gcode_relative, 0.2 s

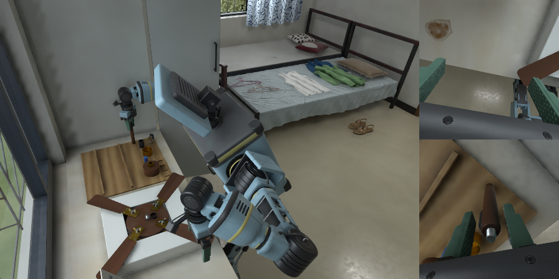R 364 -617 133, -1 0 -100, -60 -80 1, 38. L 334 400 305, -1 0 -100, 0 -100 0, 110. Base. Camera 530 932 1089, -33 -75 -58, -92 40 0

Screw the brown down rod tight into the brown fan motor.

T1 G91 G1 X-0.1 Y-0.7 Z-2.8
